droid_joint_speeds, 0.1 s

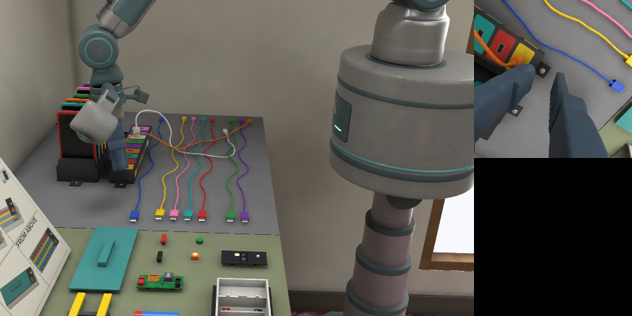R joints -12 66 75 0 45 -5, 648 127 63, -11 -2 -99, -29 96 1, 25. Torso joints 325. Base. Camera 444 1159 539, -4 -91 -40, -100 2 4

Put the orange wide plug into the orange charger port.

[0.00, -0.08, 0.23, -0.09, -0.30, -1.35, 0.72, 0.000, 0.000, 0.000, 0.00]
